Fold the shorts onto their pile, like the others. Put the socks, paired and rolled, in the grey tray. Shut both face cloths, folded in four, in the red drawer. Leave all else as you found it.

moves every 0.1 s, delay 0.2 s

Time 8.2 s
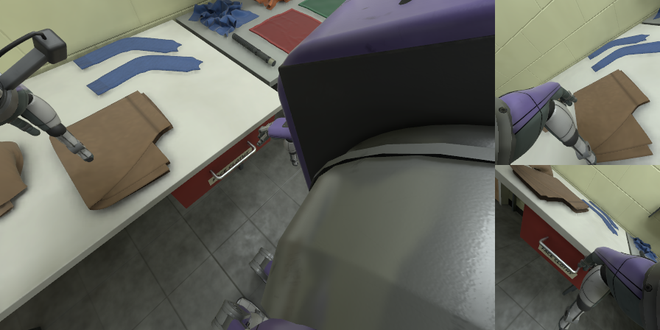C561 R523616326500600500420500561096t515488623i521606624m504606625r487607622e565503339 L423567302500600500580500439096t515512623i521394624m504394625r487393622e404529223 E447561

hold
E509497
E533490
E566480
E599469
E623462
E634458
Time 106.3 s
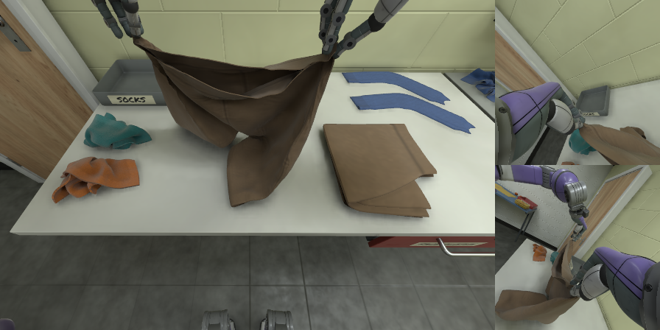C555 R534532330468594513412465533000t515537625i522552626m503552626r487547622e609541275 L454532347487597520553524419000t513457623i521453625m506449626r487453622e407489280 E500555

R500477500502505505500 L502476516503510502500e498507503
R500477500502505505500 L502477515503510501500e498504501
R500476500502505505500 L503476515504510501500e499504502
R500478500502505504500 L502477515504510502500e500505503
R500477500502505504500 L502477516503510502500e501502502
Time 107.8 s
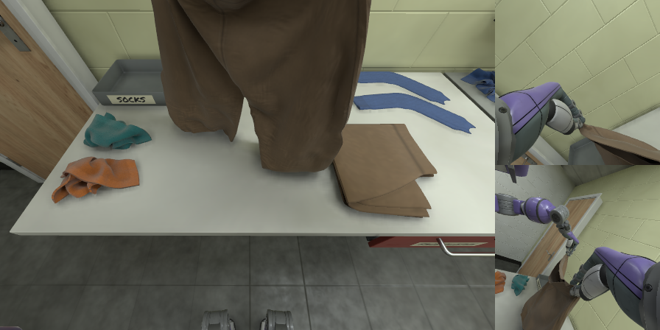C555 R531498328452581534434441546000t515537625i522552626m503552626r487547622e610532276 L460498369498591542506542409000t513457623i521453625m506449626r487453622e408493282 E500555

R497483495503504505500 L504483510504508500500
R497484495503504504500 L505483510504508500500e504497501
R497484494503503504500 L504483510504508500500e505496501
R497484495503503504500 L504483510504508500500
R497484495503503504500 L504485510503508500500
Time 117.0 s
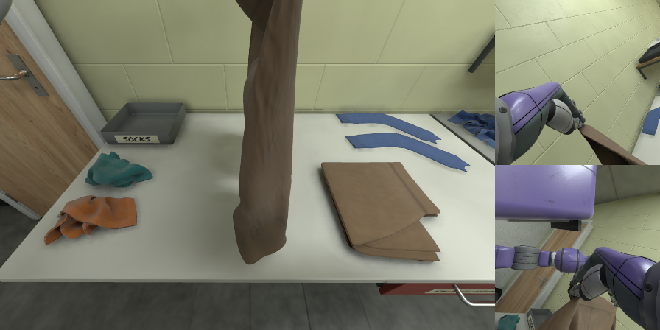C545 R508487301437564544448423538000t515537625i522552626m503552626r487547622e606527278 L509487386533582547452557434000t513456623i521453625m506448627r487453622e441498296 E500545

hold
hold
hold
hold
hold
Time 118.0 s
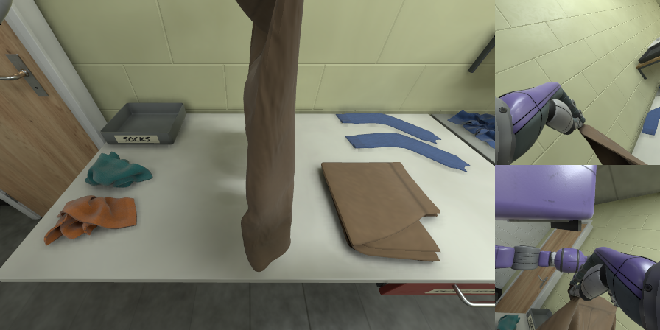C545 R508487301437564544448423538000t515537625i522552626m503552626r487547622e606527278 L509487386533582547452557434000t513456623i521453625m506448627r487453622e441498296 E500545

B498484500
B497479500
B497474499
B496470499
B496467500
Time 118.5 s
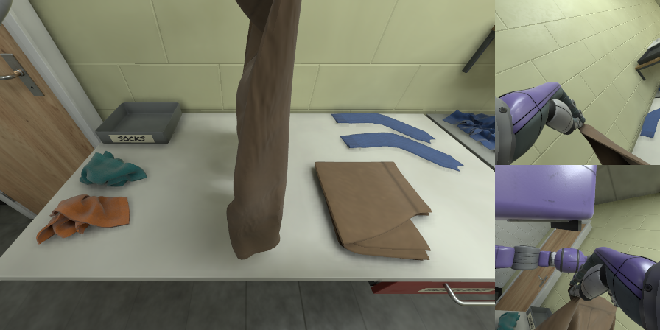C545 R508487301438564544448423538000t515537625i522552626m503552626r487547622e606527278 L509487386533582547452558434000t513456623i521453625m506448627r487453622e441498296 E500545

B495465500
B495464500
B495464499
B495464499
B496465500
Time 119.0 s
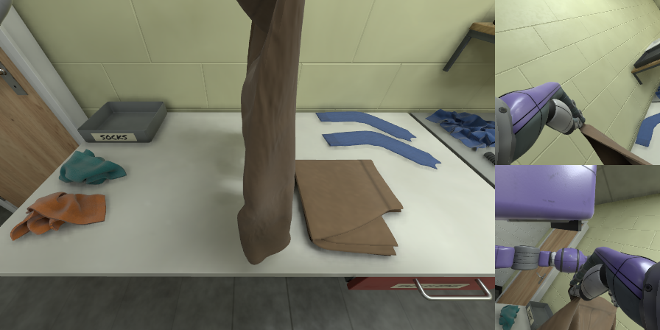C545 R508487301437564544448423538000t515537625i522552626m503552626r487547622e606527278 L509487386533582547452558434000t513456623i521453625m506448627r487453622e441498296 E500545

B496467500
B496470500
B496474499
B497478500
B498483500
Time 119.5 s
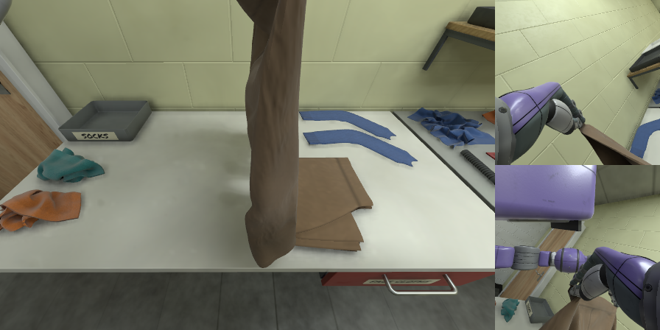C545 R508487301437564544448423538000t515537625i522552626m503552626r487547622e606527278 L509487386533582547452557434000t513456623i521453625m506448627r487453622e441498296 E500545

L499500501 B499489500
B499494500
hold
hold
hold
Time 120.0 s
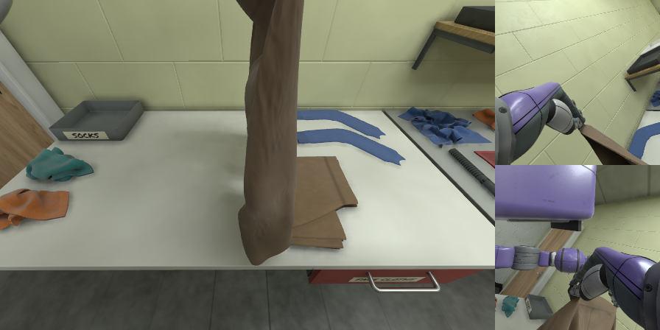C545 R508487301437564544448423538000t515537625i522552626m503552626r487547622e606527278 L509487386533582547452557434000t513456623i521453625m506448627r487453622e441498296 E500545

hold
hold
hold
hold
R500500500
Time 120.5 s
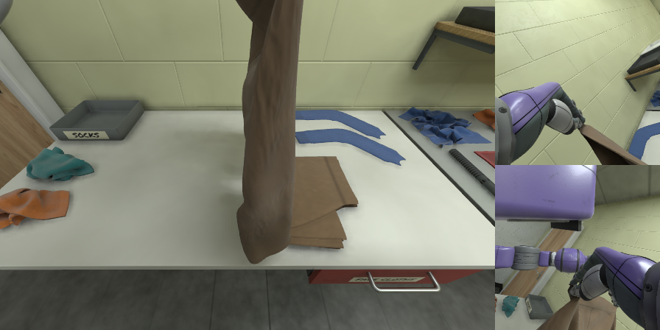C545 R508487301437564544448423538000t515537625i522552626m503552626r487547622e606527278 L509487386533582547452557434000t513456623i521453625m506448627r487453622e441498296 E500545

hold
hold
hold
hold
hold
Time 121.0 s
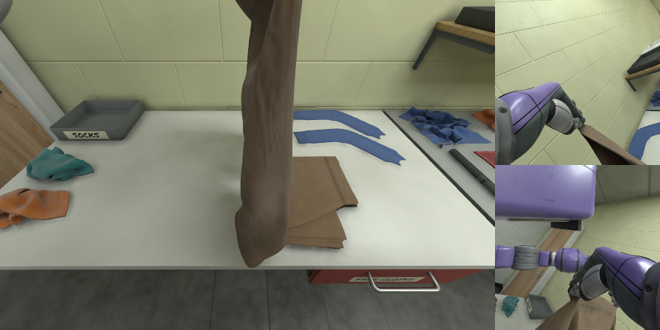C545 R508487301437564544448423538000t515537625i522552626m503552626r487547622e606527278 L509487386533582547452557434000t513456623i521453625m506448627r487453622e441498296 E500545

hold
hold
hold
hold
hold
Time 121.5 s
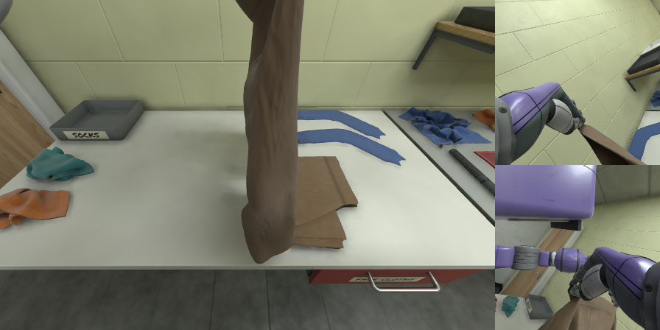C545 R508487301437564544448423538000t515537625i522552626m503552626r487547622e606527278 L509487386533582547452557434000t513456623i521453625m506448627r487453622e441498296 E500545

hold
hold
hold
hold
hold
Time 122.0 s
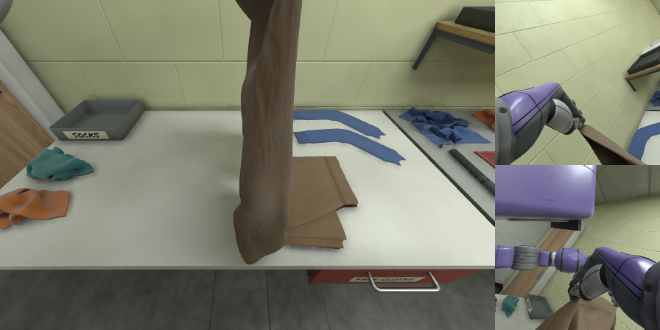C545 R508487301437564544448423538000t515537625i522552626m503552626r487547622e606527278 L509487386533582547452557434000t513456623i521453625m506448627r487453622e441498296 E500545

hold
hold
hold
hold
hold
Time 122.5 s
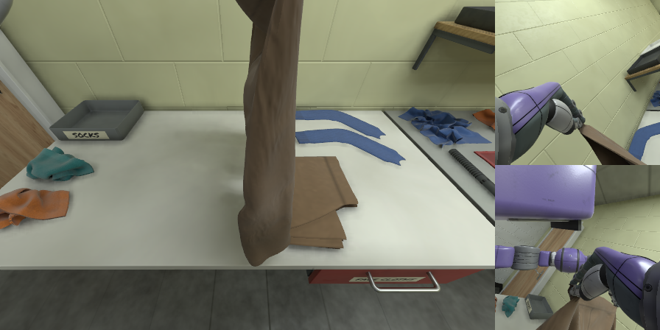C545 R508487301437564544448423538000t515537625i522552626m503552626r487547622e606527278 L509487386533582547452557434000t513456623i521453625m506448627r487453622e441498296 E500545

hold
R499500499 L499501500
R493505500499500499500 L493505501500498500500
R486510501499500498500 L485510502500497500500
R481512502499500498500 L482513502500496500500
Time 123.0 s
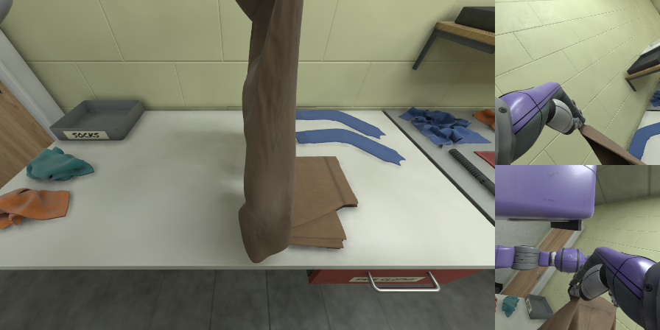C545 R508488301437564544448423538000t515537625i522552626m503552626r487547622e606527278 L509488386533582547452557434000t513456623i521453625m506448627r487453622e441498296 E500545

R481512502499500497500 L481514502500496500500
R483512501498500497500 L483512502500496500500
R483512501498500498500 L483512502500496500500
R482513501499500498500 L482513503500496500500
R482513502499500497500 L481513503500496499500
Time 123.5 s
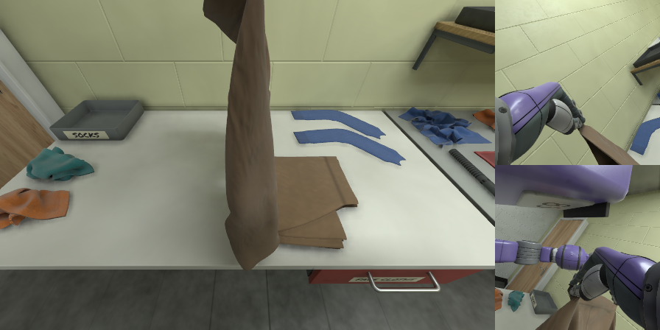C545 R500494302441568542444427540000t515537625i522552626m503552626r487547622e600526284 L500494387530582549457557430000t513456623i521453625m506448627r487453622e432502296 E500545

R482513504498499497500 L482514504500496499500
R482514506498499498500 L482515506501497500500e487505497
R482515507499499498500 L482516507501497500500
R481515506499499498500 L481515507501497499500
R481515506498498498500 L482515506501497499500
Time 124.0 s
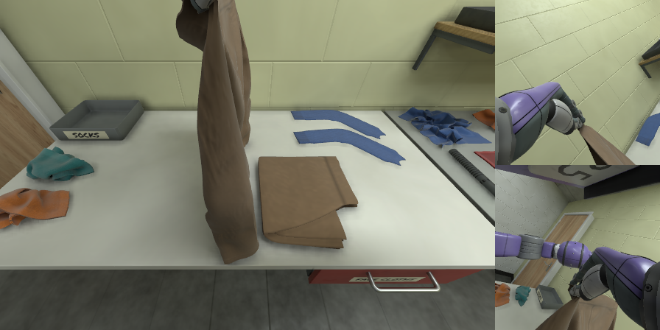C545 R490501304443572540441431541000t515537625i522552626m503552626r487547622e593527290 L490501390527582551462558428000t513456623i521453625m506448627r487453622e424506294 E500545

R481515507498498498500 L482515507501497500500
R482514507499499498500 L482515507501497500500
R482515506499499498500 L482516507502497500500
R482515506498499498500 L482515506502497499500
R481515507498499498500i496473486 L482515506501497499500
